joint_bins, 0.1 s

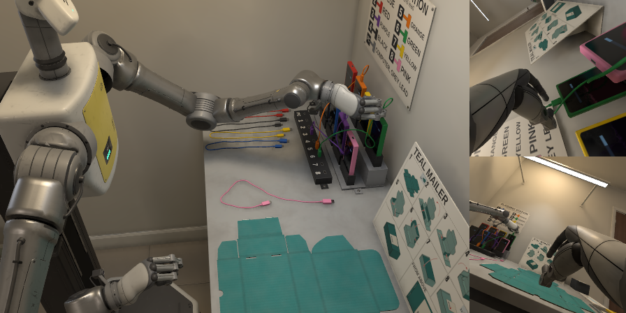R joints -15 68 -70 120 -111 -75 145, 278 -238 98, 84 31 -44, 47 -2 88, 9, tips 17 33 122, 18 68 124, 7 47 81, -11 44 71. L joints 41 17 -16 85 36 -31 -86, 879 132 268, 98 9 -15, -10 99 -8, 9, tips 17 -33 122, 18 -69 124, 7 -46 79, -11 -44 71. Torso joints 805. Base. Camera 398 -912 1025, 3 76 -65, 100 -8 -4

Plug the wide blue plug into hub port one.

128 128 128 127 128 128 128 22 128 128 128 128 128 128 128 128 128 128 128 128 125 125 132 133 126 124 126 18 128 128 128 128 128 128 128 128 128 128 128 128 129 128 128 128
